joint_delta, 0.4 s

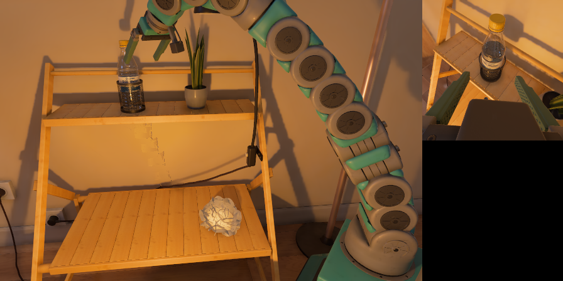R joints -26 12 -4 4 -25 30 33, 708 232 538, 75 -14 -65, -18 -98 0, 80. Torso joints 76. Camera 78 704 632, 57 -71 -42, -78 -63 0

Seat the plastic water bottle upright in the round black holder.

R500500500500500500498500
